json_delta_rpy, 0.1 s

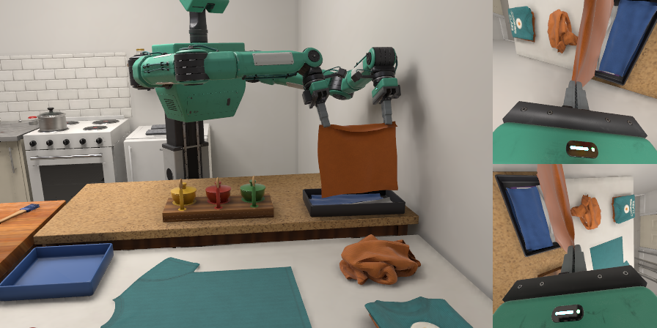R 692 69 291, 46 -8 -89, 74 -51 43, 2. L 796 231 291, 35 -24 -90, -75 51 -43, 2. Base. Camera 1610 -885 503, -79 56 -25, 58 81 -3

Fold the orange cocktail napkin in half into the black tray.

{"right": {"position": {"x": -0.2, "y": 0.1, "z": -5.3}, "grip": 0.00}, "left": {"position": {"x": 0.3, "y": -0.9, "z": -5.1}, "grip": 0.00}}
